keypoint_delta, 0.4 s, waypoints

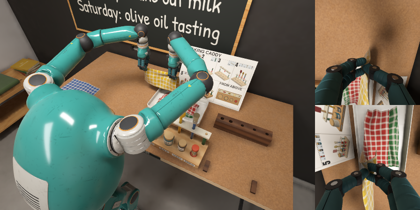R 95 644 866, 5 100 8, -46 9 -88, 0, tips 0 -6 141, 12 6 144, -12 3 145. L -75 643 958, 5 100 8, 47 -9 88, 0, tips 0 -1 142, 12 -11 145, -12 -12 145. Base. Camera 828, 0 71 70, 100 0 0

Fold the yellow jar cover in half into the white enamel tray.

R500500500t500519489i500487493m500482490 L500500500t500479485i500518491m500519491 B501440501
